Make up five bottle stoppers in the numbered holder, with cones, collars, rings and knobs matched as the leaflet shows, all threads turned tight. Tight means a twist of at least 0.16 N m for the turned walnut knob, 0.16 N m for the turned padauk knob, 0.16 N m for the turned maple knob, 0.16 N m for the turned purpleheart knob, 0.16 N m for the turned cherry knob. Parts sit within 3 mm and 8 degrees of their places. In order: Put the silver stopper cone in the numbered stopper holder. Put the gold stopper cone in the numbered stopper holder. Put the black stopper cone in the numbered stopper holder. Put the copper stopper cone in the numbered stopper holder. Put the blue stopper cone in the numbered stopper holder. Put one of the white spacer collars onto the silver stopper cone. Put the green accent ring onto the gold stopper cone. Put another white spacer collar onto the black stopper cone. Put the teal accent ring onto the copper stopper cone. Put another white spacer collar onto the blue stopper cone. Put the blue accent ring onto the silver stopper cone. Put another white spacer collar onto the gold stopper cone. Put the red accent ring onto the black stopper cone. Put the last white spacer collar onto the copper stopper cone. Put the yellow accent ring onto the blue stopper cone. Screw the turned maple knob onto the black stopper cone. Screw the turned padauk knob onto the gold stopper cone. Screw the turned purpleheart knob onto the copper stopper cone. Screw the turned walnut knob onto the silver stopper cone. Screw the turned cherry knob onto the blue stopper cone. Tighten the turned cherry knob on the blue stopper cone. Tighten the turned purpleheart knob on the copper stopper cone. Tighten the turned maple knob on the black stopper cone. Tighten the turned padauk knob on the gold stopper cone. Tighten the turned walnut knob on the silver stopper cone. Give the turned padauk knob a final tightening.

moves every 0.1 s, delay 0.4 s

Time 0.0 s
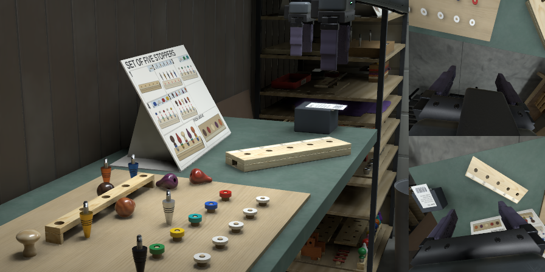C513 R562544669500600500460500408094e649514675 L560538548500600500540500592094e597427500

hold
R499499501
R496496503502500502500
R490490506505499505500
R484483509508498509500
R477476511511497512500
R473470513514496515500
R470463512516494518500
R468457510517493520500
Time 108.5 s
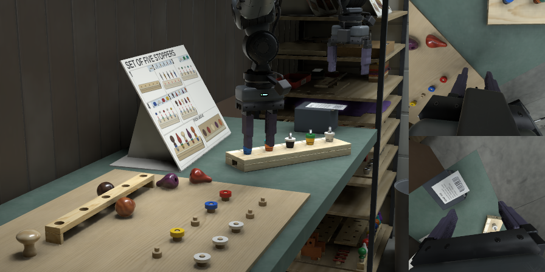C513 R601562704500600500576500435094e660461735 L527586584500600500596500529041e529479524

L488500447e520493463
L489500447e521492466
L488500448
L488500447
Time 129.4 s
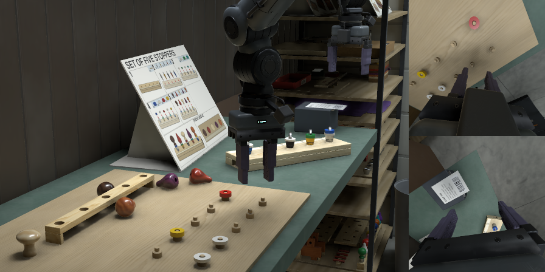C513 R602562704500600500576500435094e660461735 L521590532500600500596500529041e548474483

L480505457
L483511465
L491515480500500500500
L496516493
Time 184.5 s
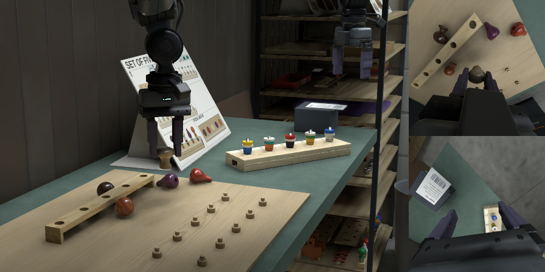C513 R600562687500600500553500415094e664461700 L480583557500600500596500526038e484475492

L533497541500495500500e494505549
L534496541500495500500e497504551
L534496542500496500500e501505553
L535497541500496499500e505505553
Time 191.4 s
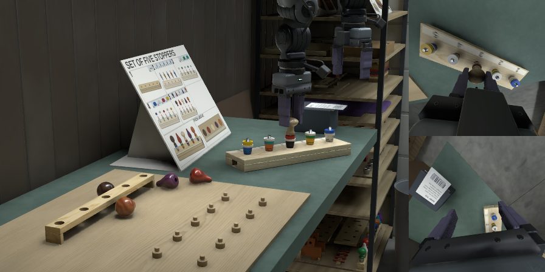C513 R600562687500600500553500415094e664461700 L553587642500600500579500562038e524460603

L500500499500500500513
hold
hold
hold
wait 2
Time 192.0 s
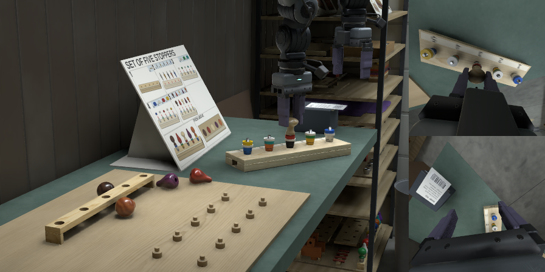C513 R600562687500600500553500415094e664461700 L553587642500600500581500558038e525458603

L500497500500494500500
L500494500500487500500e489505495
L500491500500481500500e481512491
L500488500500476500500e480511490
L500486500500472500500
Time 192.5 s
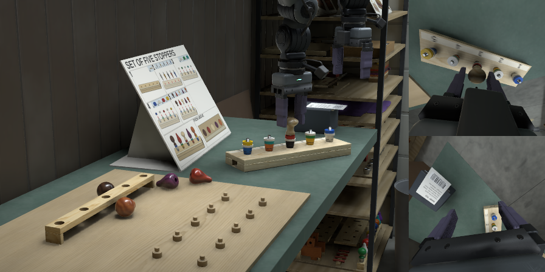C513 R600562687500600500553500415094e664461700 L553587642500600500581500559051e525458603

L500486501500470500500
L500488500500472500500
L500489500500476501500
L500492500500482500500
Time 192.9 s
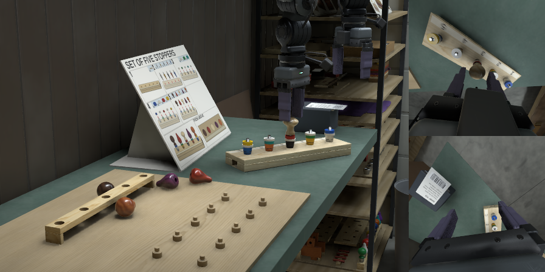C513 R600562687500600500553500415094e664461700 L553582642500600500558500582051e518462600

L500494500500488500500
L499497500500494500500
L501499501500498500500
hold
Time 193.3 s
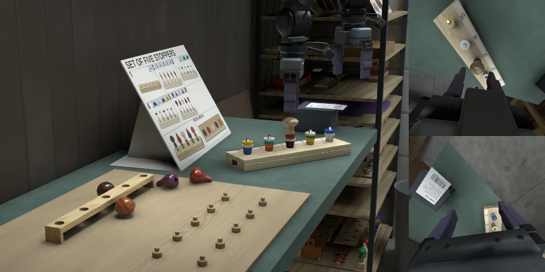C513 R600562687500600500553500415094e664461700 L553576642500600500521500598051e515462598

hold
B499500500
B492504502
B479513505
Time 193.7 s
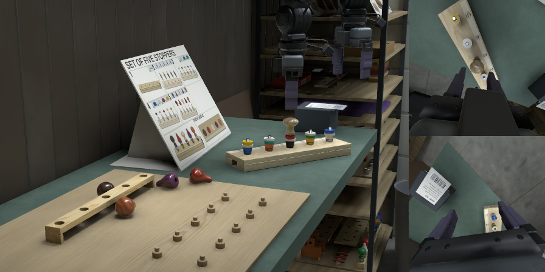C513 R600562687500600500553500415094e664461700 L553575642500600500513500599051e514462597

B466521508
B460524509
B463522508
B473516506
B487508503
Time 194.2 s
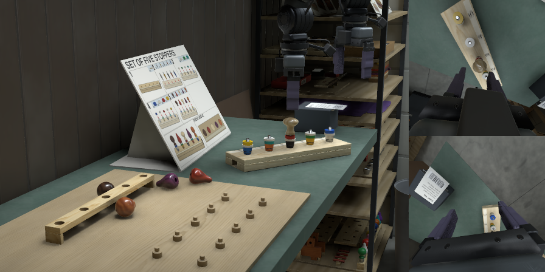C513 R600562683500600500554500416094e665461696 L554575638500600500512500599051e515462592

hold
hold
L500500500
hold
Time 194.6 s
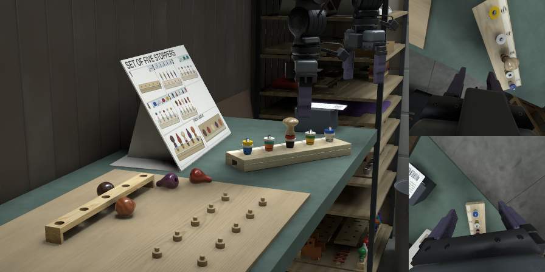C513 R603562664500600500556500417094e667461680 L557576618500600500510500600051e520462572

hold
hold
L499491500
L497483498
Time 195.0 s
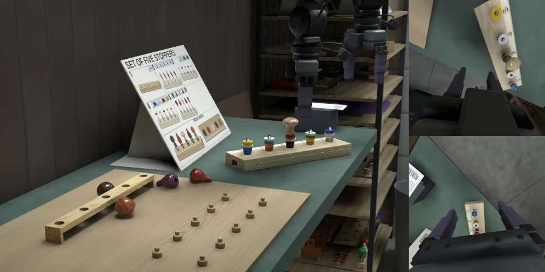C513 R603562664500600500556500417094e667461679 L557575618500600500510500600051e520462571

L484488492500498500500
L471498485500495500500
L462507481500494500500
L458513479500494500500
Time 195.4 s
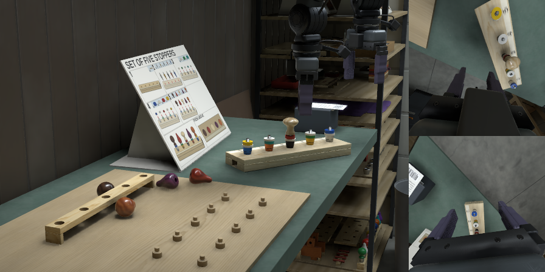C513 R603562664500600500556500417094e667461679 L557573618500600500510500600051e519461571

L457516478500494500500
L457516477500494500500
L456516478500494500500
L456516478500494500500
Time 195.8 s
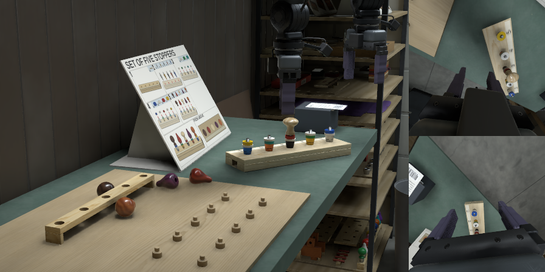C513 R603562664500600500556500417094e667461679 L544573611500600500503500600051e511458564

L457516478500494500500
L457516478500493500500e483512472
L457516479500493500500e483515471
L458516478500494500500e486515473
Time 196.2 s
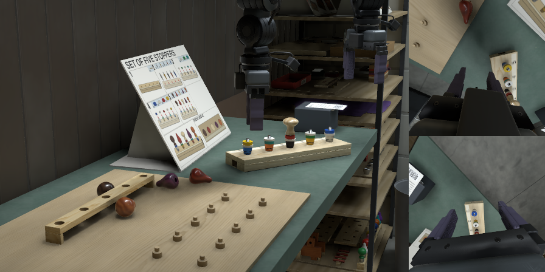C513 R603562664500600500556500417094e667461679 L524580601500600500493500600051e501461552

L461515480500495500500e490511479
L468514483500495500500e494507487
L480514491e498507495
L491514496e500510501
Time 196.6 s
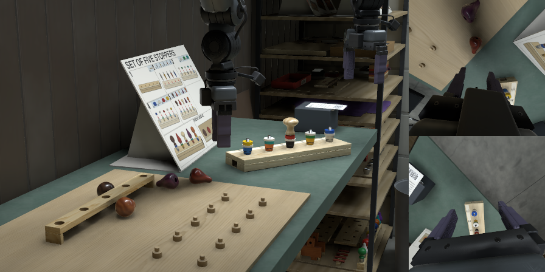C513 R603562664500600500556500417094e667461679 L505587592500600500483500599051e493466540

L499510499e501507501
Le500503500
hold
hold
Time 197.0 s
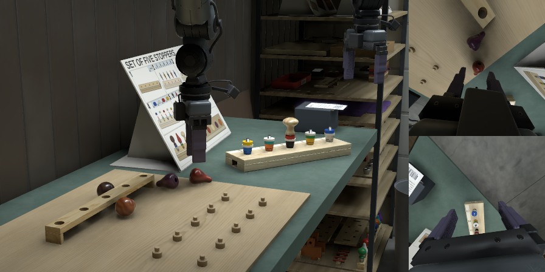C513 R603562664500600500556500417094e667461679 L493594586500600500478500598051e490470533

hold
hold
L500500500
L499500501
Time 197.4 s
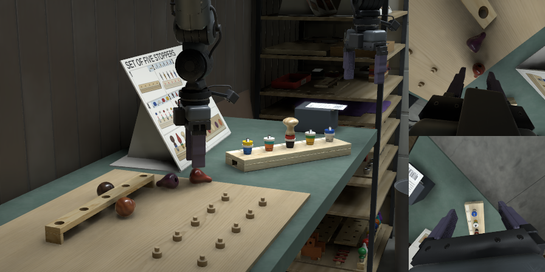C513 R603562664500600500556500417094e667461679 L493595585500600500478500598051e491472533

hold
hold
hold
L500505501500504500500
L500512502500508500500
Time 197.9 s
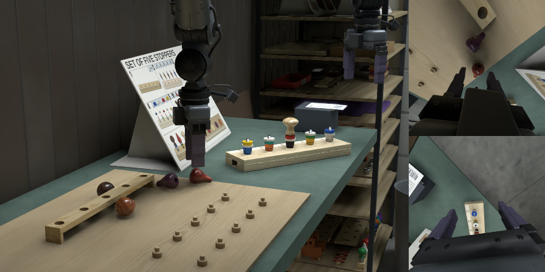C513 R603562664500600500556500417094e667461679 L493595586500600500478500598051e491472533

L501516502499506500500
L501517501
L500516500
L499513499
L500507500
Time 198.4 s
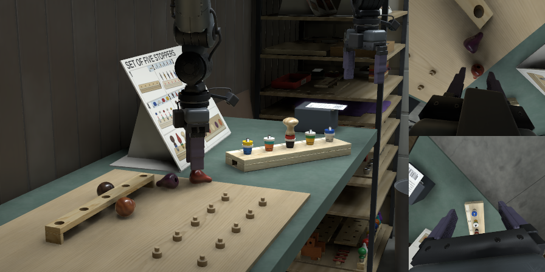C513 R603562664500600500556500417094e667461679 L493598586500600500484500599051e491474535

hold
hold
L500500500501500500460
L500500500501500500460
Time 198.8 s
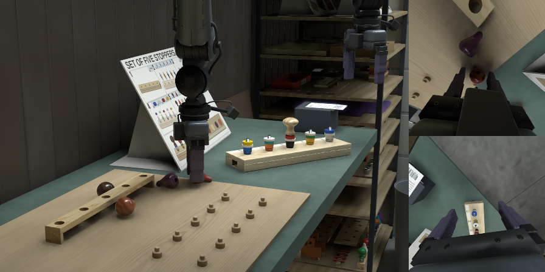C513 R603562664500600500556500417094e667461679 L493605586500600499486501599051e493479538

L500500500500500500460
hold
hold
L500500500500500500465
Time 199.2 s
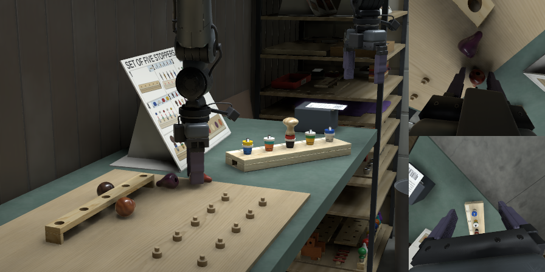C513 R603562664500600500556500417094e667461679 L493605587500600500486500599051e493479537

hold
hold
hold
hold
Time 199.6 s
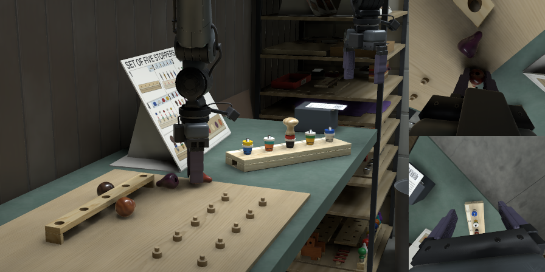C513 R603562664500600500556500417094e667461679 L493605587500600500486500599034e493479537

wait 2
R500491500 L500492500
R498482499500499500500 L501482500
R492478494498494501500 L505474501502498499500
R484479486495488503460 L510472501505494497500
R474489477491479505460 L516475502511486493500
R466501470489471507460 L521479505517479489500
R462507466489468510500e474501504 L524482506519476487500
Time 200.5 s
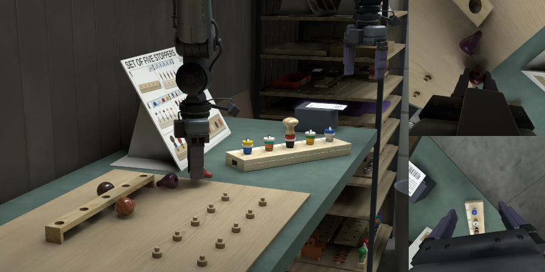C513 R603558664500600500556500417094e668460679 L493601587500600500486500599034e492476536

R461507466489468513461e473502502 L527483506519476484500
R462507466489469514500 L529483507518477482500
R461507466490470515500 L528481506518478480500
R461507466491470517500 L528481506517479478500
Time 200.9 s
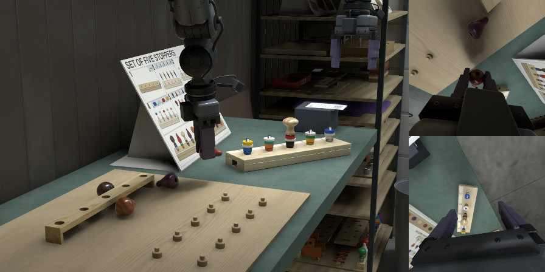C513 R592553655495599487579496439087e662458680 L500590588508598517466487593034e487471521

R461507466492471519500e473512499 L528482505516481477500
R461507467492472521500e473512498 L525483505514484478500
R461507467493473522500e472513497 L521484504512486480500
R461506467494474524500 L516488502510490484500e506511483
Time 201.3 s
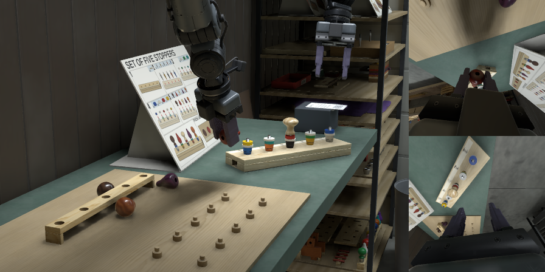C513 R574556639486593467598508483053e649461681 L512582591521586547431478569034e485477499

R462506467494475525500 L511492501507494489500
R462506468495476526500 L505496501503497494500
R462506469496477526500
R465505471496481525500
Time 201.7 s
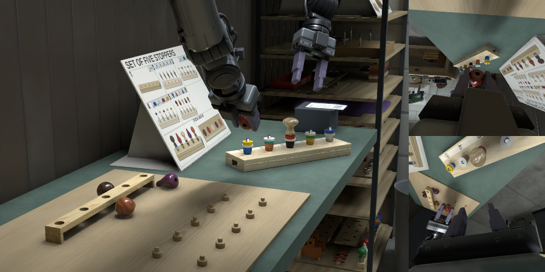C513 R557560624478583449590538523048e636466680 L523574593530565570411493545034e488484484

R470505475497485523500
R478504482498489518500
R485502488499493512500
R492501495499497506500
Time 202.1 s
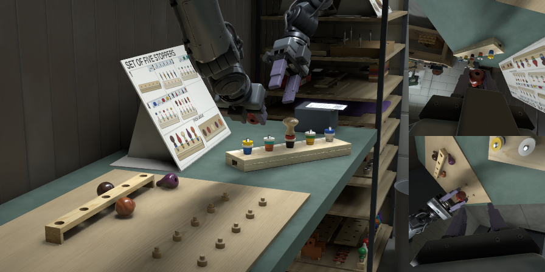C513 R540562610472569433555569547048e623474676 L526572593533557575408500540034e489486482

R498501499
hold
R500500500500500500500
R499501499
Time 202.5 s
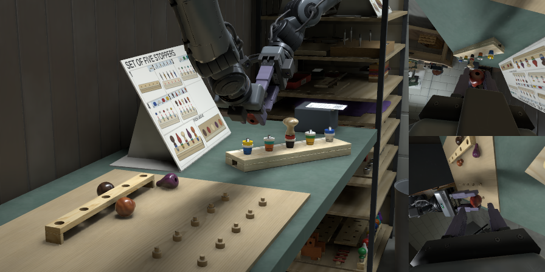C513 R530563601468558425524582552048e615481672 L526572593533557575408500540034e489486482

R498504495501500500500
R496508490
R495510488501500500500
R494510488
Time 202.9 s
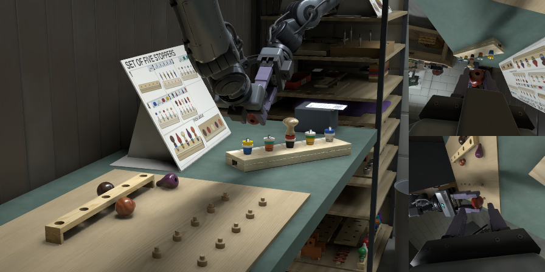C513 R529564601467557424523582552048e615482672 L526572593533557575408500540034e489486482

R494509488
R495509488
R496508489
R496507492
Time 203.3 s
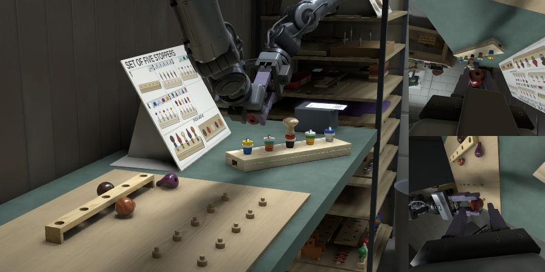C513 R528567597467558425523582553048e612484670 L526572593533557575408500540034e489486482

R498504495
hold
hold
R500500500500500500460
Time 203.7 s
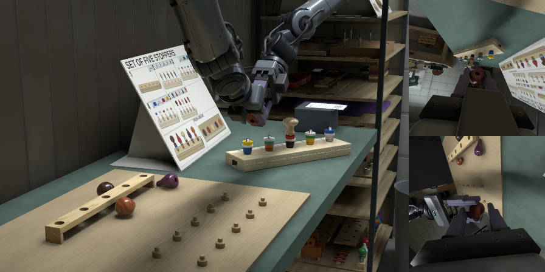C513 R525571592467558425523582553048e608487667 L526572593533557575408500540034e489486482

R500500500500500500460
R500500500500500500460
hold
R500500500500500500465
hold
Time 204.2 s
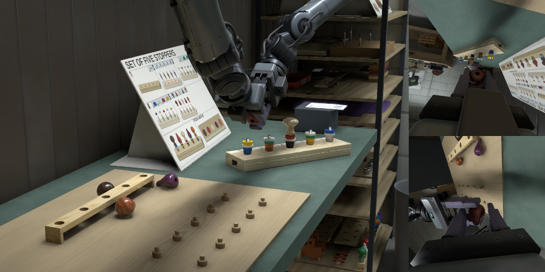C513 R525572590467558425523582553048e608488667 L526572593533557575408500540034e489486482

hold
hold
L500500500500500500522
hold
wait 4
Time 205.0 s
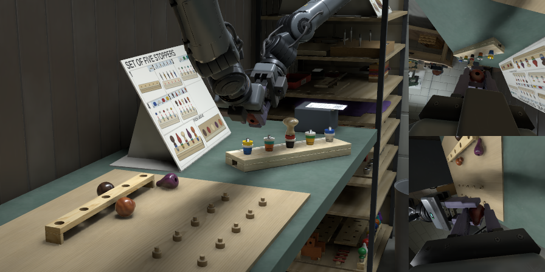C513 R525572590467558425523582553033e608488667 L526572593533557575408500540034e489486482

hold
hold
R503494508 L497495493
R507489516501499501500e509486509 L493490486
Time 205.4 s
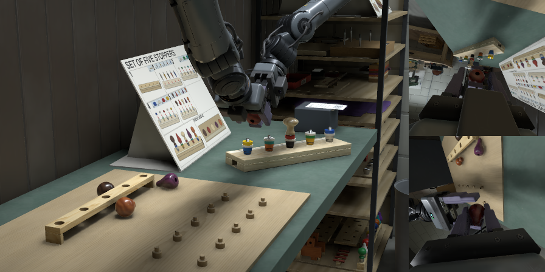C513 R525572590467558425523582553033e608488667 L526572593533557575408500540056e489486482

R512490523506495505500e510478511 L485490481496497498500
R516495526513489510500 L479493479491494495494
R518500527518482515500 L475502483483488491500
R519504527522478517500 L474511489476482489500
R519506528523476516500e502478504 L472517494474479489500
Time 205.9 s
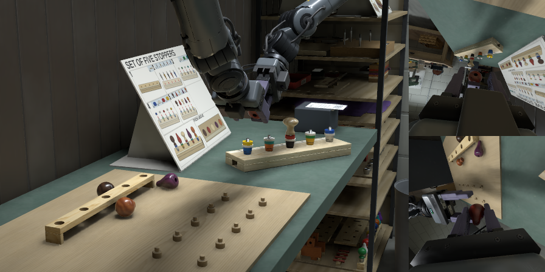C513 R527569595467559426520581555033e610485669 L523570589532558575408501539056e490484478

R519507528523474515500e508485504 L470519495474477490500e491495528
R520507527522472514500e509490505 L470520495474475492500e491495533
R520505527521471513500e507492504 L469519495475474494500e491496537
R521506528521470511500e506490503 L469520495476472496500
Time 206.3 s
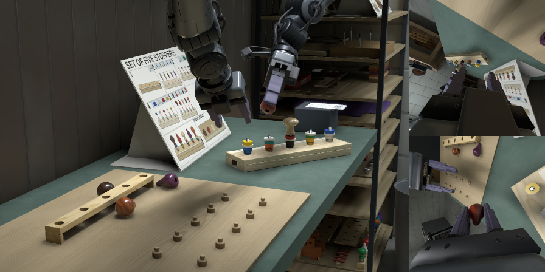C513 R535569607471572437484562577033e612473672 L512572582527573563404522515050e490479474

R520506528520469510500e505491503 L469519494476471498500
R520506528519468508500e504492502 L470518494477471499500
R520506527519467507500e503491502 L470518495479471501500
R520505528518466505500e503496501 L473517495481472504500
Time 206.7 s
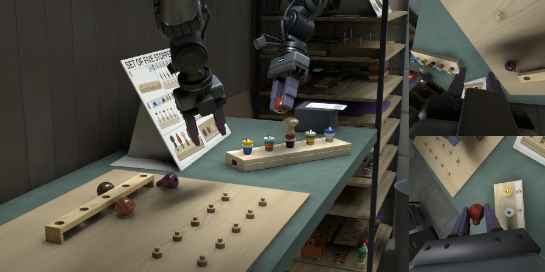C513 R544572619479586453441527576033e616468674 L499580580517590539410530468050e487477487

R520505528517466503500e500492500 L478516496484476505500
R521506527516466501500e496487498 L487517497490486503500
R520504527516465500500 L493516498496494502500
R518504525514467498500 L497510498
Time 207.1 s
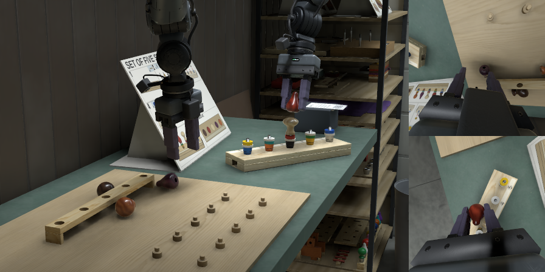C513 R553575632487595471409500541033e618464675 L485588577505599512436513425050e485478505

R516505522512471497500 L500503500
R510508515508481498500 L500500501500501500500
R506510508504491499500
R502507503
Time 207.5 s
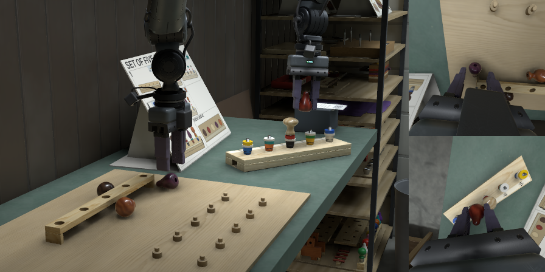C513 R562577644496599491401495488033e617460674 L480595576500600500451500413050e487482516

R500503501500499500500
R500501500
hold
R500501500 L500501500500499500500
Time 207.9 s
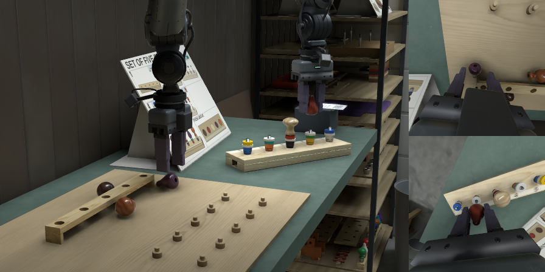C513 R566580650500600500407500464033e614458673 L480595576500600500450500413050e487483517

R500506500 L500505502500495500500
R500513499500500499500 L501510503500491500500
R501516499500500498500 L501516503
R501516499 L501518502500498500500
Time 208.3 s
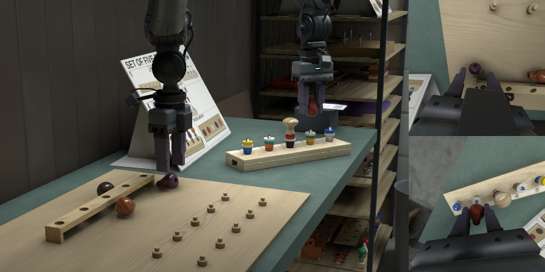C513 R566581650500600500407500464033e614458673 L480595576500600500451500413050e487483517

R500513501 L501516500
R500510500 L500513499500500500460
R500508500 L500507500500500500460
R500507500 L500502500500500500460
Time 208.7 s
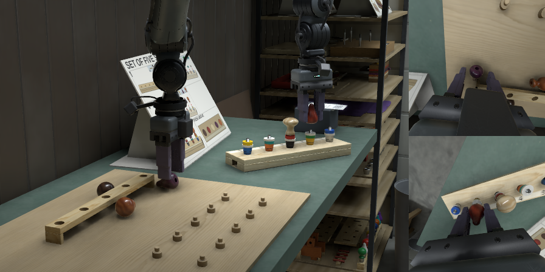C513 R567586650502600500407501464033e612461672 L480601578500600500458500409050e488486518

hold
R500502499 L500500500500500500461
L500500500
hold
